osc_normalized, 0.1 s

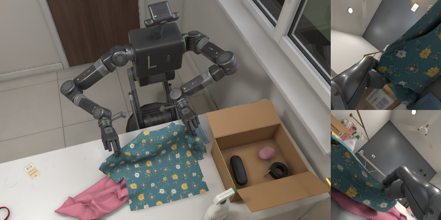R 586 -358 132, 74 -2 -68, 67 14 73, 0, tips 14 37 125, 24 50 126, 7 51 127, -10 43 56, -22 42 51. L 584 27 133, 72 22 -66, -69 14 -71, 0, tips 12 -38 125, 24 -47 125, 7 -51 127, -10 -43 56, -22 -42 51. Camera 1321 -344 1401, -58 18 -80, 29 96 0

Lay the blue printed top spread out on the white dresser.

[-0.060, 0.007, -0.067, -0.001, 0.013, -0.008, 1.00, 0.000, 0.000, 0.000, 0.000, 0.000, 0.000, 0.000, 0.000, 0.000, 0.000, 0.000, 0.000, 0.000, 0.000, 0.000, -0.060, 0.008, -0.070, -0.001, 0.014, 0.017, 1.00, 0.000, 0.000, 0.000, 0.000, 0.000, 0.000, 0.000, 0.000, 0.000, 0.000, 0.000, 0.000, 0.000, 0.000, 0.000]
